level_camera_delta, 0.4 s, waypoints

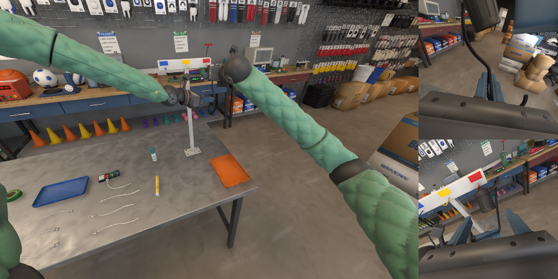R 23 170 718, -31 32 89, 95 17 27, 75. L 4 272 731, 82 25 52, 53 0 -85, 7. Camera 655, 0 57 82, 100 0 0

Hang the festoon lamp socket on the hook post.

R553500476493500491500 L470500493500497500497
